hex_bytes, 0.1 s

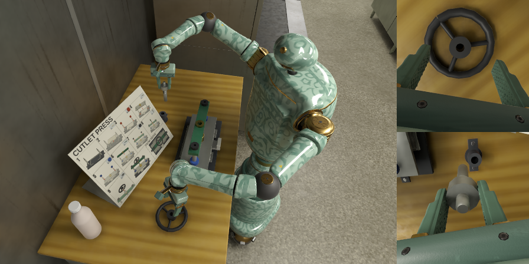R -144 837 1023, 0 100 0, -100 0 3, 38. L -81 991 468, -21 97 -12, -48 0 87, 80. Base. Camera 2051, 2 76 65, 100 -3 0

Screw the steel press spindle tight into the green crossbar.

89778E7CC7FC7FF5C3BF7800800800800800800457800800800
